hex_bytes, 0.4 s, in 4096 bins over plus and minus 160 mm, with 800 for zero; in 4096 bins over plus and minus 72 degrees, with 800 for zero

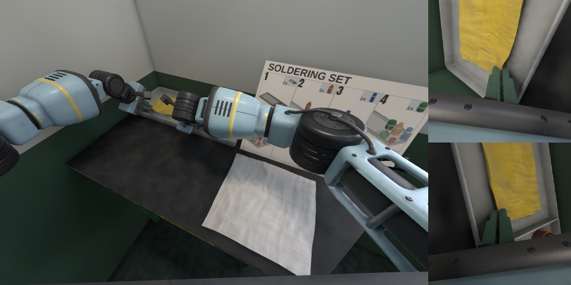R -94 408 473, -11 75 65, 33 -58 74, 2. L -283 408 561, 19 81 55, -34 58 -74, 2. Base. Camera 432, 0 75 66, 100 0 0

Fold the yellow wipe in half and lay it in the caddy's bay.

7FD7FB7FF7FF800801DEB800800800800800800DED800800800
